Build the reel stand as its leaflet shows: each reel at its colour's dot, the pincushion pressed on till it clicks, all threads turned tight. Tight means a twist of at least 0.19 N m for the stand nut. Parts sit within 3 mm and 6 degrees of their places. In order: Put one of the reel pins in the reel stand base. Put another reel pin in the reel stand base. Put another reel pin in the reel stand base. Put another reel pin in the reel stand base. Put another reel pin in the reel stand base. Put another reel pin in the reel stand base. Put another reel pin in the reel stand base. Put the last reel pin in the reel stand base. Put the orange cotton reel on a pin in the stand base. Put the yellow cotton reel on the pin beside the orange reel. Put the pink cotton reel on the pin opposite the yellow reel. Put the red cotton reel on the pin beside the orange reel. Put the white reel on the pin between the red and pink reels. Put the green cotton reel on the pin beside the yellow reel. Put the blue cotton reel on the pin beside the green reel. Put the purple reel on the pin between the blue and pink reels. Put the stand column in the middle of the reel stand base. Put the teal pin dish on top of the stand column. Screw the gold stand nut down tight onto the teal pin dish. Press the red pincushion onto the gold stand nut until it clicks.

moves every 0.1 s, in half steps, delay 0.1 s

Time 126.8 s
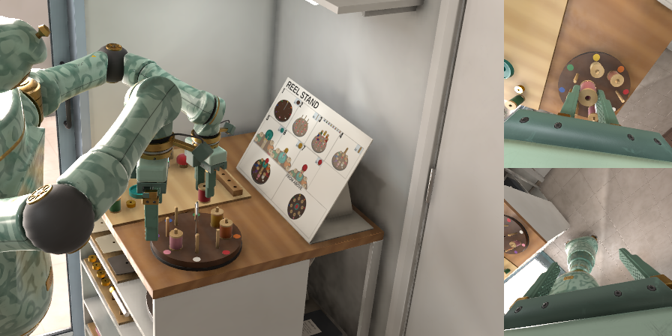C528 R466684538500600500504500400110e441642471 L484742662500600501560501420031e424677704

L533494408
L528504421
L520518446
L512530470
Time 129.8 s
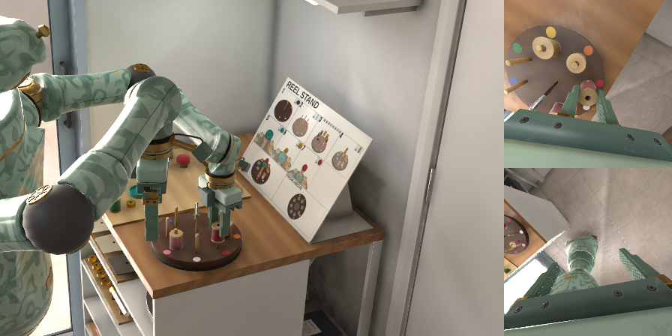C528 R466684538500600501504501400110e441642471 L492757641500600501560501420031e442683689

L500524500
hold
L498502500500500500510
L498500500500500500509
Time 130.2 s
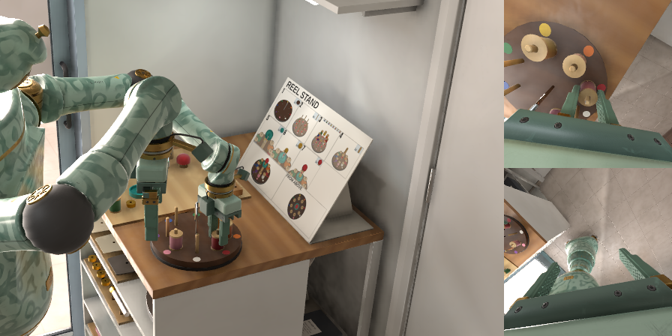C528 R466684538500600501504501400110e441642471 L492761641500600500560500420031e442686688

hold
L500498500
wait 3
L500482500
L498460500
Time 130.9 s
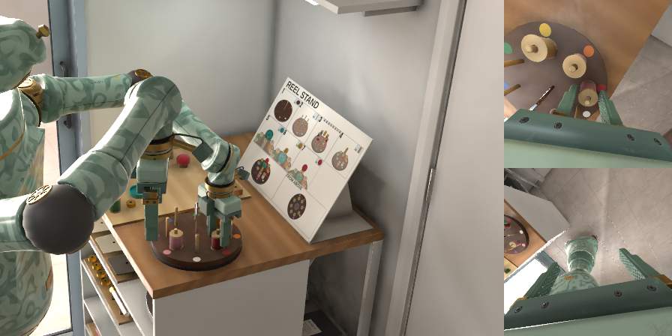C528 R466684538500600501504501400110e441642471 L492761641500600500560501420040e442686688

L496432503
L495414509
L489416524
L483434545500500500508
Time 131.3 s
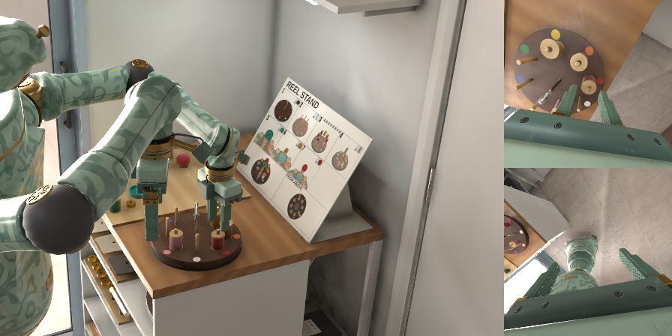C528 R466684538500600501504501400110e441642471 L491746642500600500560500420040e439677692

L472462571
L465486590
L460504599
L459512603
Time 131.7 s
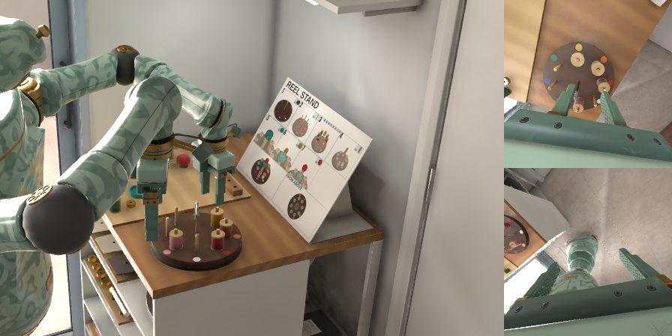C528 R466684538500600501504501400110e441642471 L486739655501600500560500420048e430676700

L459514603
L461514601
L461514603
L461516603
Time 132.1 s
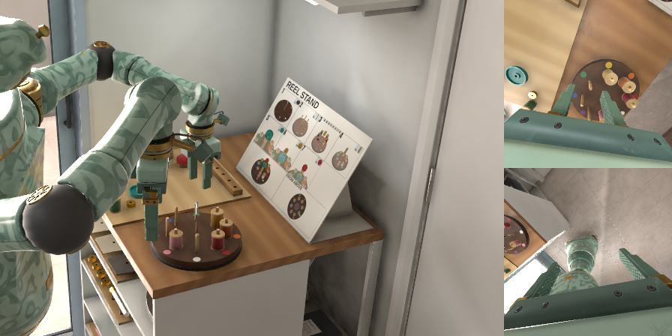C528 R466684538500600501504501400110e441642471 L478742677500600500560500420048e414677709

L461514601
L461514601
L461514601
L459516601
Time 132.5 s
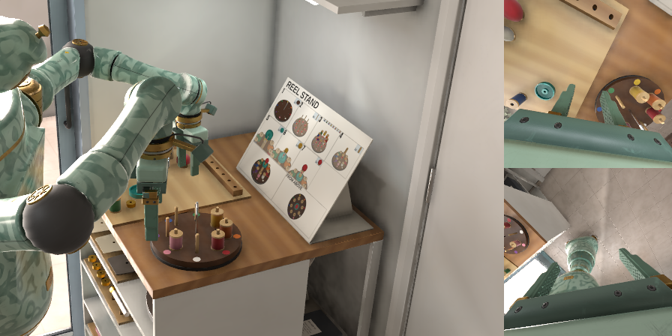C528 R466684538500600501504501400110e441642471 L468746701500600500560500420048e397678714

L461514601
L461514603
L461514601
L460514599
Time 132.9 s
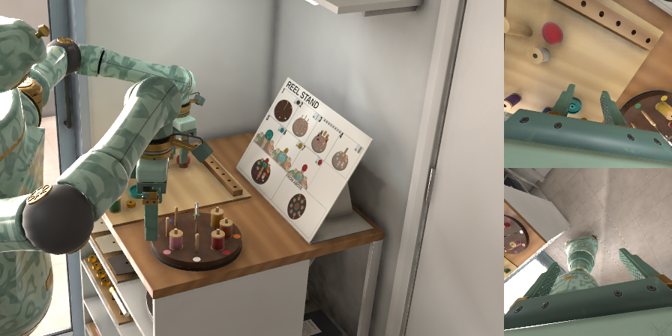C528 R466684538500600501504501400110e441642471 L461749720500600500560500420048e391678715

L464514595
L467518586
L475522564
L482524543
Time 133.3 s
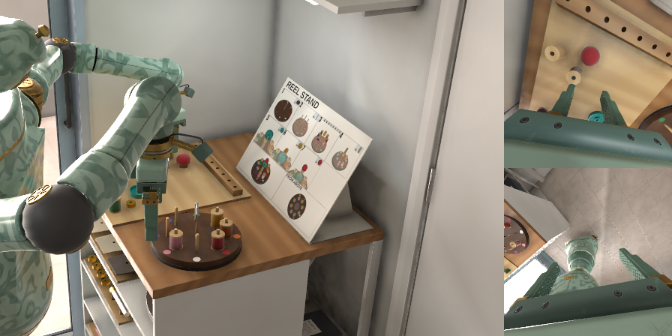C528 R466684538500600501504501400110e441642471 L453752740500600499560499420048e388678715

L491516522
L499508506
hold
L500502498
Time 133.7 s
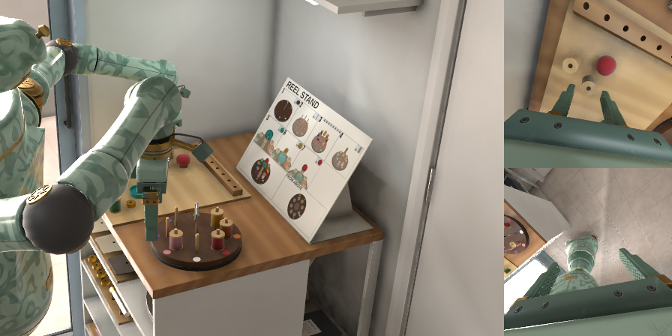C528 R466684538500600501504501400110e441642471 L451756746500600500560500420048e390679715

hold
hold
hold
L500508498
L500520498
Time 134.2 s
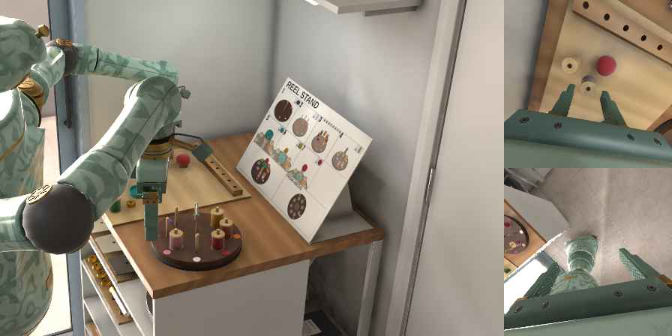C528 R466684538500600501504501400110e441642471 L451756746500600500560500420048e390679715

L500530500
L498534500
L498530500
L500522498
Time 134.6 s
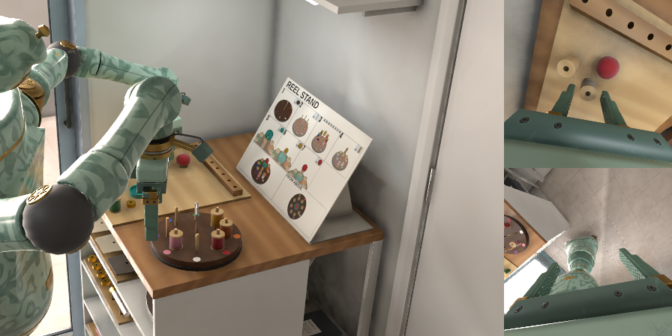C528 R466684538500600501504501400110e441642471 L451762746500600500560500420048e391680715

L500510498
hold
hold
L498498500500500500460
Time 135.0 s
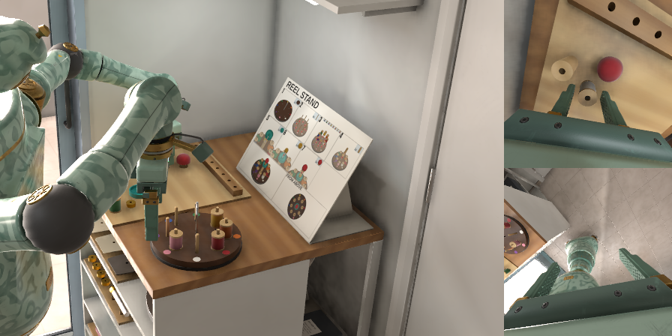C528 R466684538500600501504501400110e441642471 L451765746500600500560500420048e392681715

L500500500500500500460
L500500500500500500460
L500500500500500500490
L500500500500500500490
L500500500500500500490
hold
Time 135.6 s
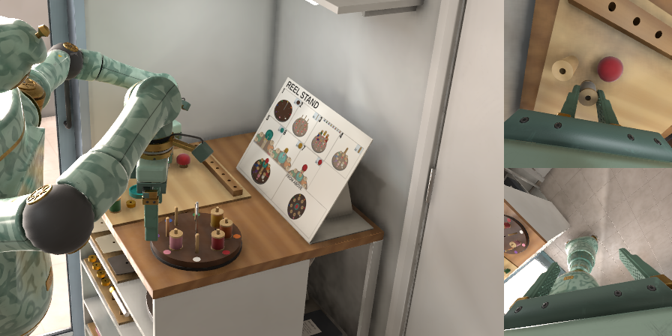C528 R466684538500600501504501400110e441642471 L451765746500600500560500420030e393681715

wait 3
L500482500
L501460496
L503442477
L509436456
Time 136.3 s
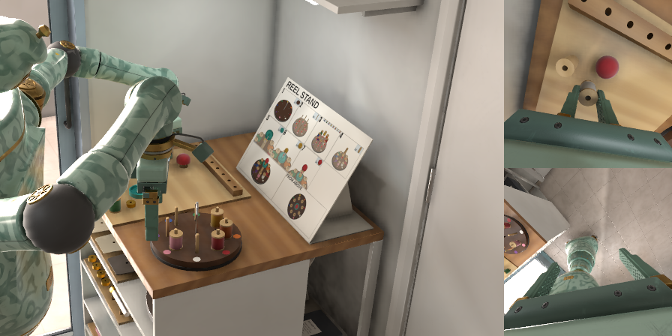C528 R466684538500600500504500400110e441642471 L451758744500600500560500420030e389679715

L517444429
L522460406
L526472395
L528476391
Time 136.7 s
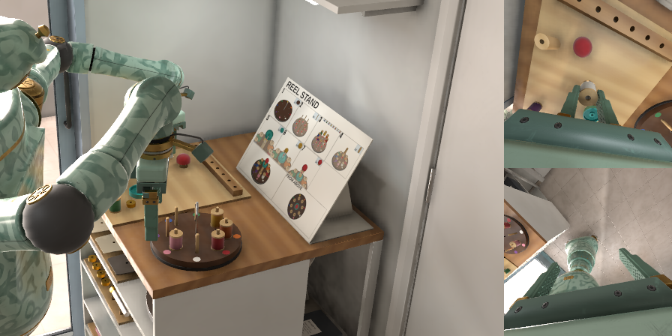C528 R466684538500600500504500400110e441642471 L455749729500600501560501420030e386678715

L528476391
L528476389
L528476389
L528476389
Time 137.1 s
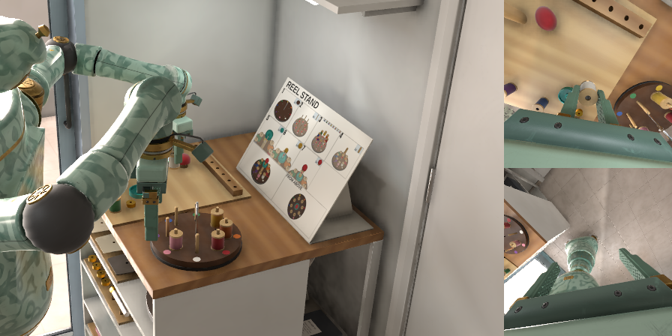C528 R466684538500600500504500400110e441642471 L461744706500600501560501420030e390678715

L526476391
L526476391e559498489
L526476391
L526476393
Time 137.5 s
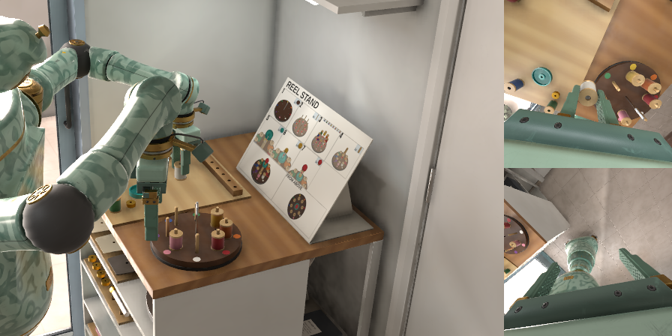C528 R466684538500600500504500400110e441642471 L467739683500600501560501420030e400679714

L526478393
L526476393
L526474391
L526476393
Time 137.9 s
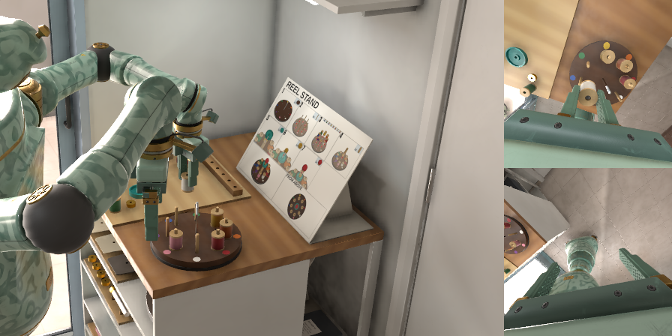C528 R466684538500600500504500400110e441642471 L473735661500600501560501420030e416678708

L525486397
L522502406
L517530425
L513552450
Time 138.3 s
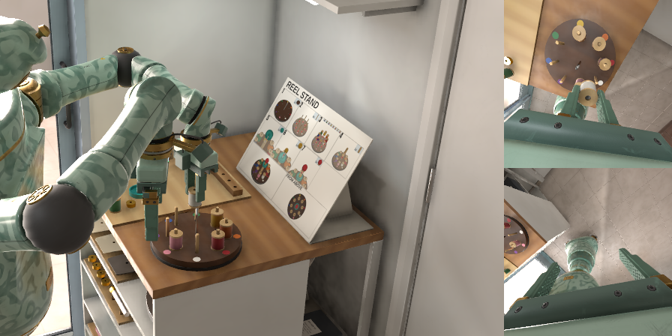C528 R466684538500600500504500400110e441642471 L478733640500600501560501420030e433676697

L506558475
L501552492
L498536498
L500516500
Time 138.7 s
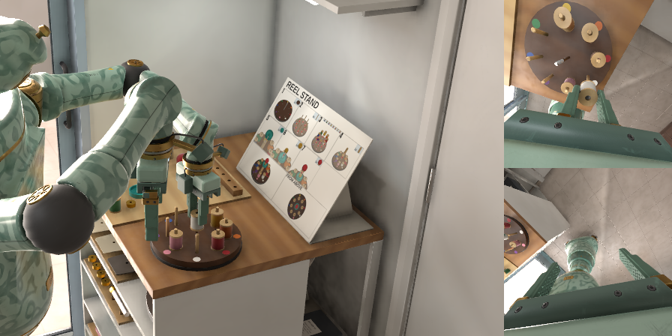C528 R466684538500600501504501400110e441642471 L480745635500600500560501420030e438682693

L500504502
hold
hold
hold
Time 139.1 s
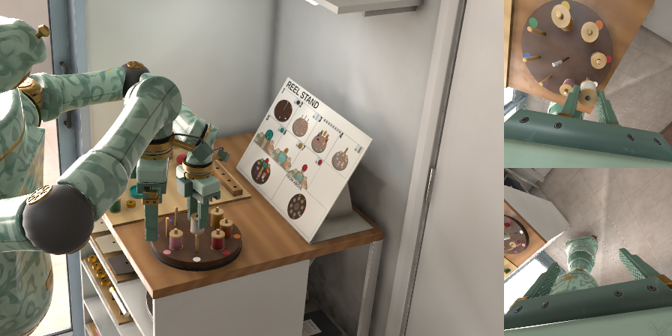C528 R466684538500600501504501400110e441642471 L480746635500600500560500420030e438683693

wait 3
L500506500
L500512500
L500516500
L500514500
